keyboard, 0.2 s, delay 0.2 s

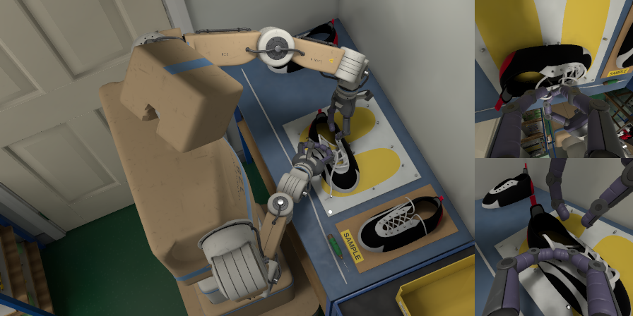R 57 1587 754, 39 51 77, 89 0 -45, 0, tips 0 -7 131, 0 5 132. L 99 1541 774, -19 92 -33, 38 -24 -89, 21, tips 0 19 146, 0 -18 146. Base. Camera 1660, -11 90 41, 99 12 0

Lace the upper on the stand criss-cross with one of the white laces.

R> d3 r3 w2 q1 l1 L> x1
